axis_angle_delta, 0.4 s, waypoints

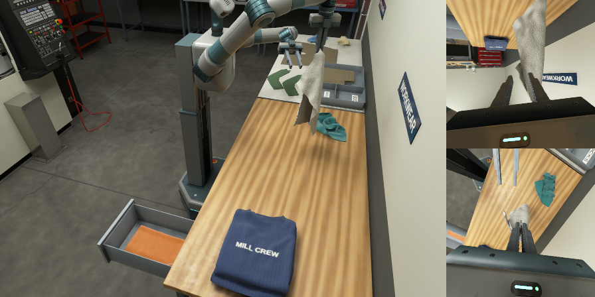R 602 -85 1400, 0 0 -100, 94 35 0, 7. L 496 7 1275, 39 -87 -30, 90 43 -8, 43. Base. Camera 640 -1539 1941, -27 73 -63, 94 33 -2

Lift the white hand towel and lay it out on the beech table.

right position: 0.0 0.0 0.0; rotation: -0.05 -0.03 -1.00 0.1; gripper: 0.5
left position: -0.1 -5.3 -0.5; rotation: -0.29 0.58 0.76 11.4; gripper: 4.3
base: 0.0 0.0 0.0
